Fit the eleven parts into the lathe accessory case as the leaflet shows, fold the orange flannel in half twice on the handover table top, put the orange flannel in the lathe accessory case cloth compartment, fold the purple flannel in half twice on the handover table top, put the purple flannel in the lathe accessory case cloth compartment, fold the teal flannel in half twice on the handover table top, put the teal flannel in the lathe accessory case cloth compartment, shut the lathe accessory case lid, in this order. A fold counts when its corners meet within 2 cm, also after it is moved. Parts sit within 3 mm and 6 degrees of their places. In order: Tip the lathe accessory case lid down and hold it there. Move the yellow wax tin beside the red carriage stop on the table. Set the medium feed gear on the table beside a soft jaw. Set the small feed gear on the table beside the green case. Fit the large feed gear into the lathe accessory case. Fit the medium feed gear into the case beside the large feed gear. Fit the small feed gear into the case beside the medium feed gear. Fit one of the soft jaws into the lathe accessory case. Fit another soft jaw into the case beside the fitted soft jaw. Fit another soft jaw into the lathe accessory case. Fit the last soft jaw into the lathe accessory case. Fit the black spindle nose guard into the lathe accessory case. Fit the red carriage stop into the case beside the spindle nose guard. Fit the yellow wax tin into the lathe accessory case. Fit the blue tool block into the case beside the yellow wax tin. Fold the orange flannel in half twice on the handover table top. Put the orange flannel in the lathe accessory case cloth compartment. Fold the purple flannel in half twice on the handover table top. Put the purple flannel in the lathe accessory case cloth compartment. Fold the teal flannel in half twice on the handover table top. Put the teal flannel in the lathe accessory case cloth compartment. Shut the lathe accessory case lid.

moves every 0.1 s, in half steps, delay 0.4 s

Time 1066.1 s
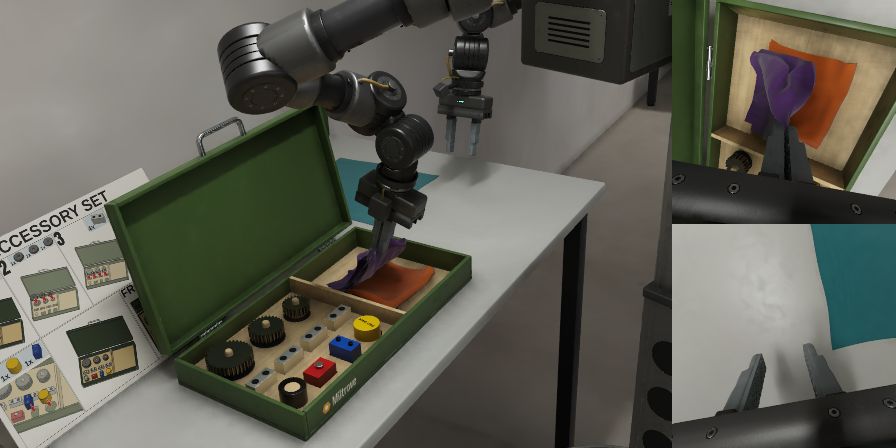C527 R554678672486597480419500559044e619584682 L504672562476596517578529445003e465578528

L510514490
L512518486
L514516486
L512518488
L512518490
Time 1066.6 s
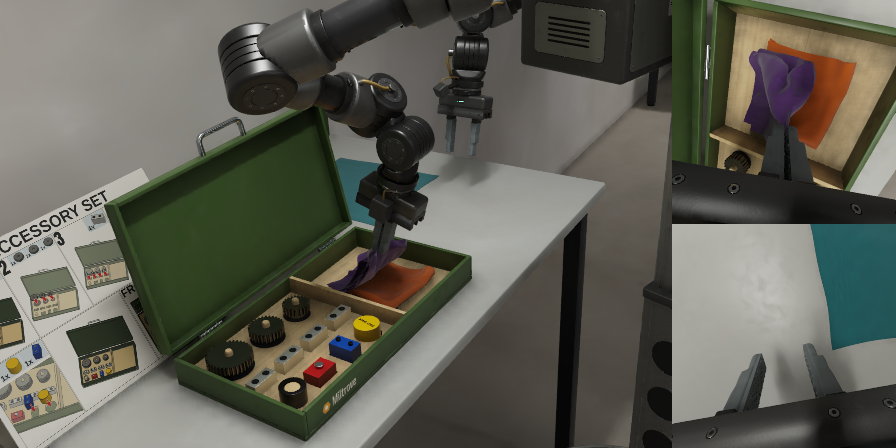C527 R554678672486597480419500559044e619584682 L504673561476596517578529445003e465578528

L512520490
L510520492
L510522492
L510524492
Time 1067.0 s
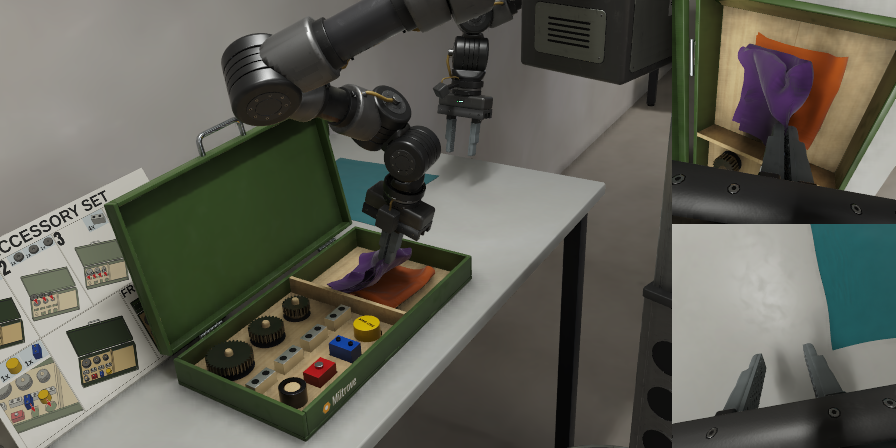C527 R554678672486597480419500559044e619584682 L506677559476596516578529445003e467582526

L508522492
L506520494
L506518494
L504516496
